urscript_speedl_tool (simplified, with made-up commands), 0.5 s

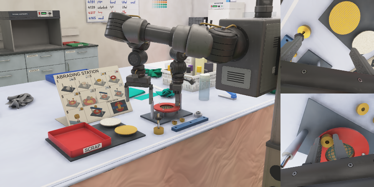R 206 520 1608, 0 100 0, -21 0 -98, 27. L -14 424 1361, 0 100 0, -93 0 37, 110. Base. Camera 596, 0 28 96, 100 2 0

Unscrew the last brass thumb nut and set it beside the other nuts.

right: speedl(in_tool([0.000, 0.000, 0.000, -0.01, 0.01, -2.16]), a=5)
right: rq_move(221)
left: speedl(in_tool([0.000, 0.000, 0.000, 0.00, 0.00, 0.00]), a=5)
left: rq_move(0)
set_base([0.000, 0.000, 0.000])
